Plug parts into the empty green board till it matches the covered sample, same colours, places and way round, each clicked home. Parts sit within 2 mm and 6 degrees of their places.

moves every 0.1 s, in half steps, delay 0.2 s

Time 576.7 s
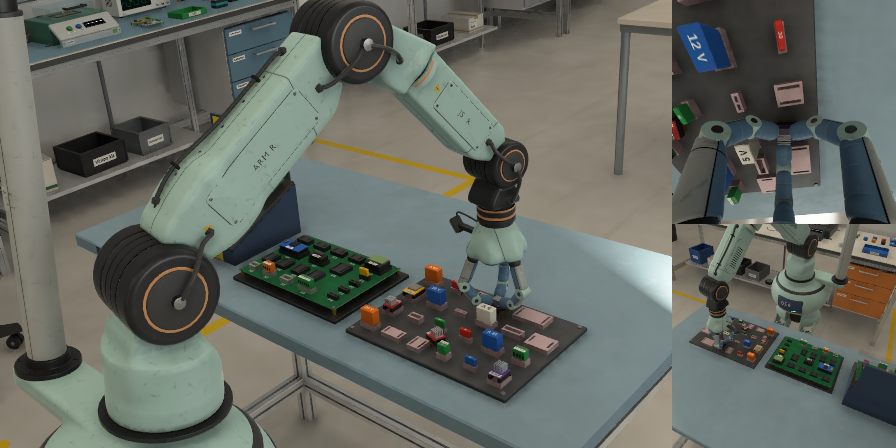C525 R552683542499600499599501511014t500485634i513508634m487507634e499561507

Rt500509493i487493489
Ri488493491
R500492500t500508495
R499482501
R492466503500492500500
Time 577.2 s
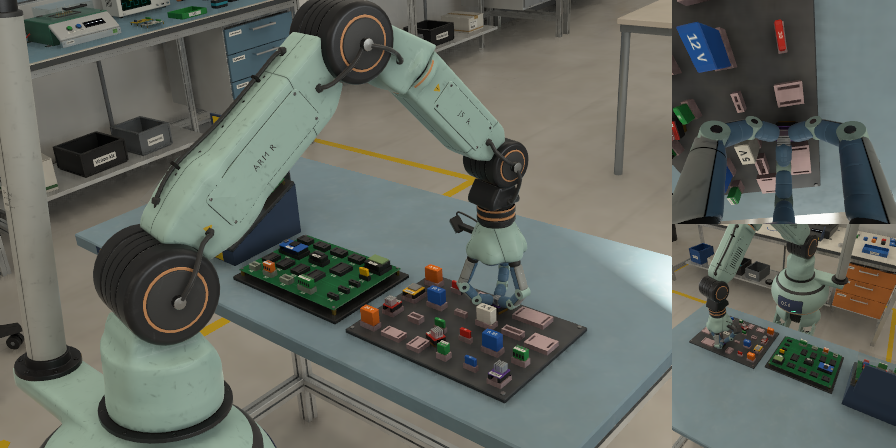C525 R552683542499600499599501511012t500486632i512507632m488507632e499560507

R482456508500480500500
R468454517500462500500
R454464526500446500500
R442478530499432501500
R432490535499422501500
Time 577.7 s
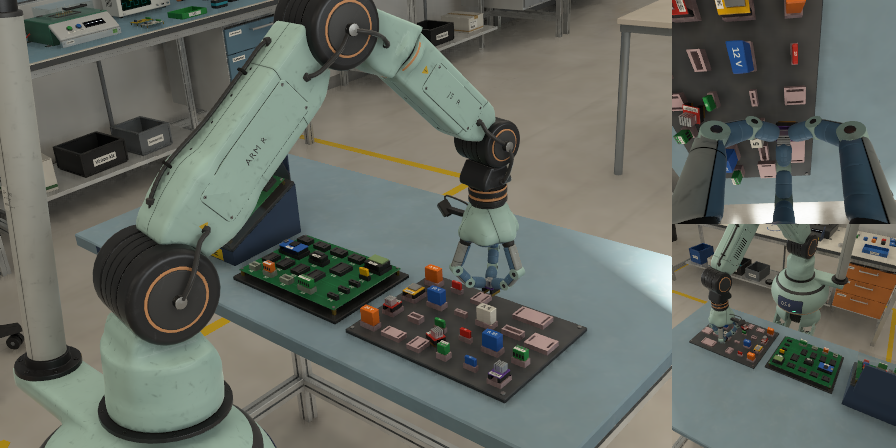C525 R547673544500600499595501532012t500486632i512507632m488507632e492553506

R429496538500418500500
R431498536500418500500
R431500536500418503500
R431500536500418503500
R431500536499420501500
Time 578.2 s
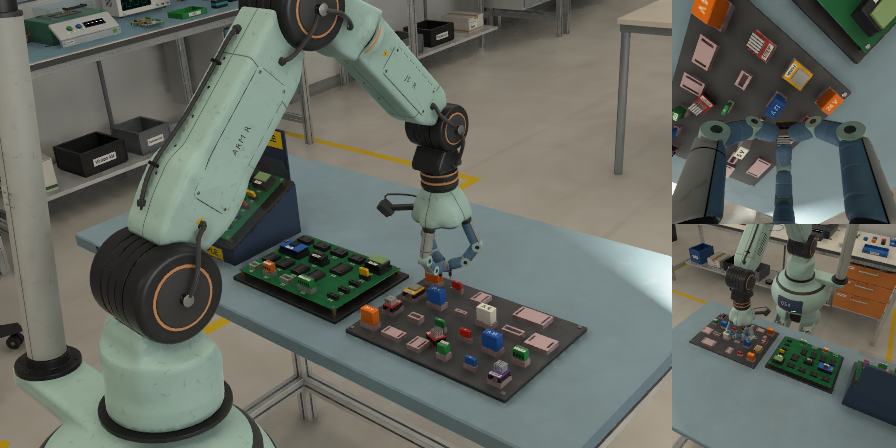C525 R528670554500600499548501588012t500486632i512507632m488507632e483548510

R428500537500418500500
R426500538501418501500
R428500537499418501500
R431500536499418501500
R431500536500416503500
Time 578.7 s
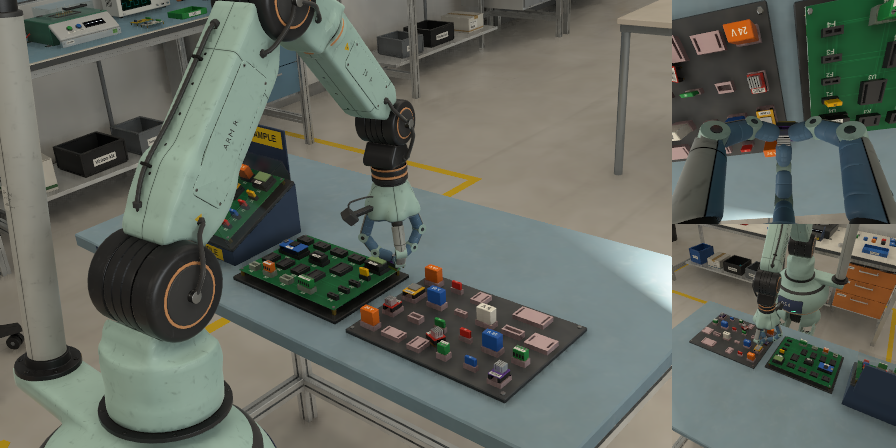C525 R509671564500600499473501596012t500486632i512507632m488507632e474546514

R431500536501418501500
R428500537500418500500
R429500535499420501500
R428500537499418501500
R432500535501420501500
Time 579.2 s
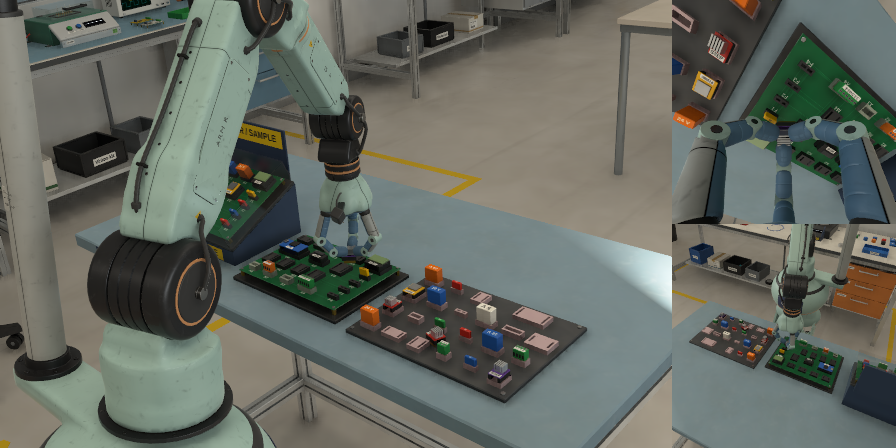C525 R490670574501600498412501548012t500486632i512507632m488507631e466546518

R435504535501424501500
R446514529500436500500
R458524521499452501500i488492490m511493492
R475524512500470503500
R489518506501486501500
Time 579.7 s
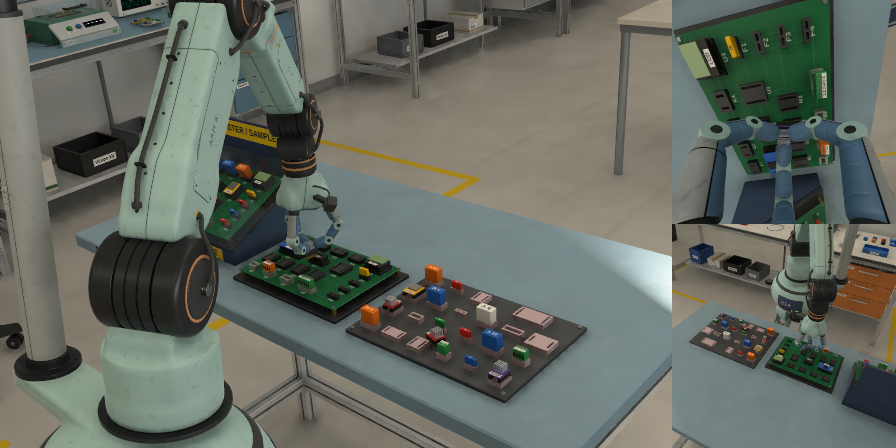C525 R473673583501600498402501482012t500486632i512507632m488507631e459549524

R496510502
R500504500
hold
hold
hold
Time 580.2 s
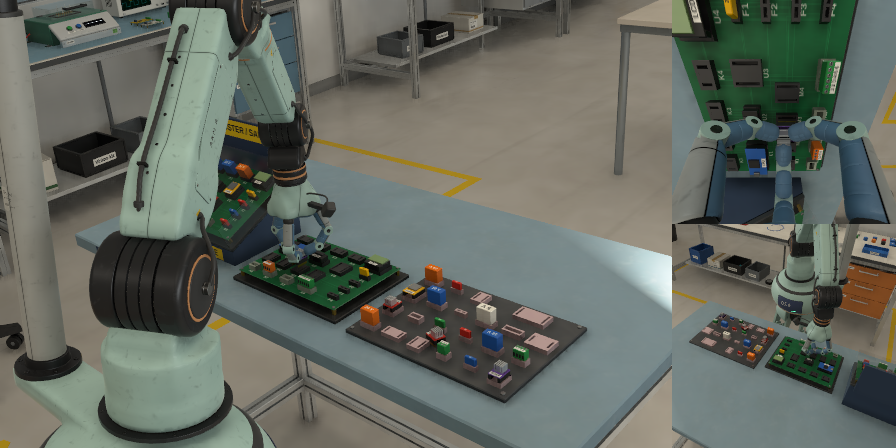C525 R471676584500600499404500472012t500486632i512507632m488507631e459550526

R500502500t500511493i484490487m515491489
R500506500500502500500t500512492i484489486m515491488
R500508500i483489485
R500510500
R500512500
R500518500
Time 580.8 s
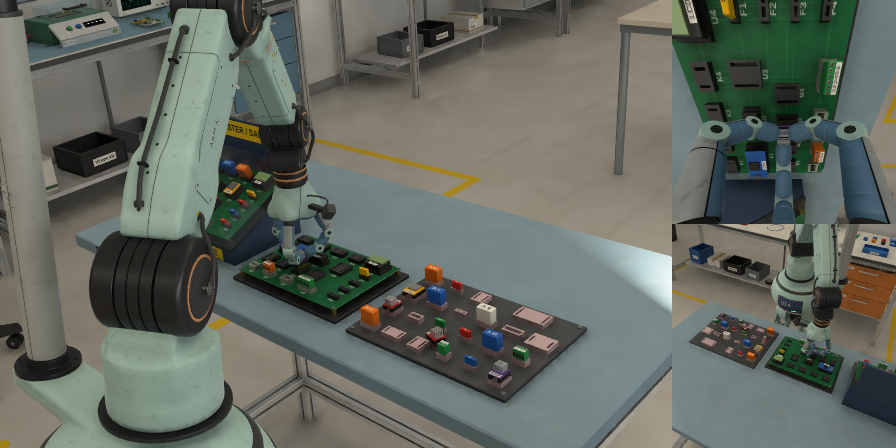C525 R471677584500600499404500473012t500486632i512507632m488507632e459551526

R499524499
R497528500
R497526500
R500518500i483491487m516491488
R500506500
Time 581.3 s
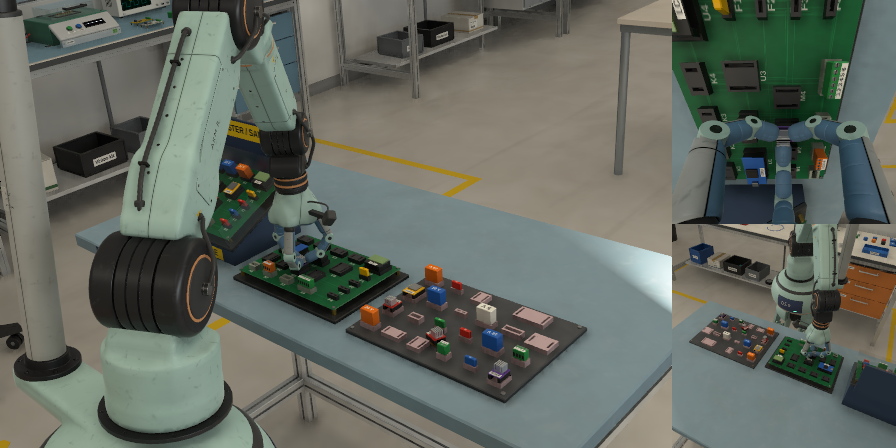C525 R470680584500600499404500473012t500485631i512507631m488506630e460552528

R500494500
R500492500
hold
hold
Rt500509494i487492490m513493490
